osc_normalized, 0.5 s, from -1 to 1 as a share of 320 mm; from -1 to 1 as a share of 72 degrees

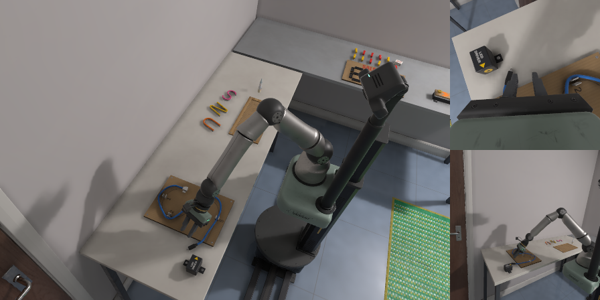R 430 515 62, 19 54 -82, 94 -34 0, 30. Base. Camera 143 1028 1276, 20 -61 -76, -92 -39 7

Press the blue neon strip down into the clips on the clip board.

[0.277, -0.222, 0.021, -0.001, -0.001, -0.008, 0.57, 0.000, 0.000, 0.000]
